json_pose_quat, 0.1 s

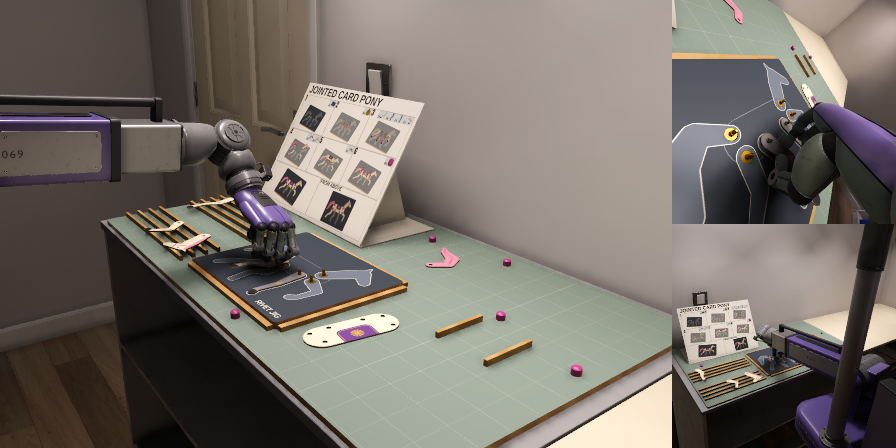R 630 29 27, -14 -11 -98, 46 -89 4, 0, tips 18 33 105, 19 60 105, 7 33 73, -8 28 67, -17 31 59. Base. Camera 326 -932 452, 38 86 -33, 91 -41 0
{"arm": {"position": [0.630, 0.029, 0.027], "rotation": [0.038, 0.968, 0.234, -0.081], "gripper": 0.000, "thumb": [0.018, 0.033, 0.105], "index": [0.019, 0.060, 0.105], "middle": [0.007, 0.033, 0.073], "ring": [-0.008, 0.028, 0.067], "little": [-0.017, 0.031, 0.059]}, "base": [0.000, 0.000, 0.000]}

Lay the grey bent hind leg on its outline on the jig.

{"arm": {"position": [0.630, 0.029, 0.022], "rotation": [0.019, 0.972, 0.234, -0.006], "thumb": [0.018, 0.036, 0.102], "index": [0.020, 0.055, 0.102], "ring": [-0.008, 0.028, 0.065], "little": [-0.016, 0.031, 0.059]}}
